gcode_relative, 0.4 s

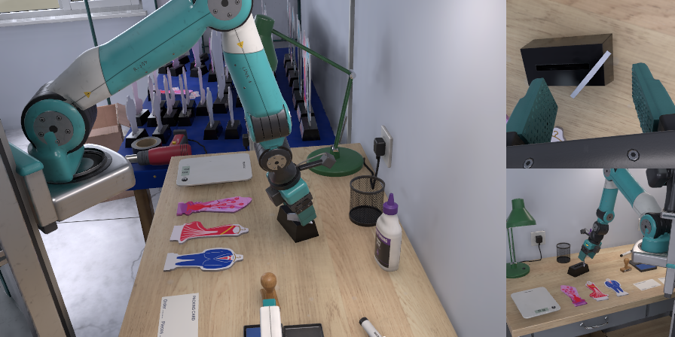R 613 -319 89, 39 1 -92, -33 -93 -15, 70. Camera -86 -912 686, 61 64 -47, 69 -72 -7

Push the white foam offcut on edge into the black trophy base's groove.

G91 G1 X3.4 Y1.9 Z2.7 A1.4 B6.9 C-14.3 S62.4
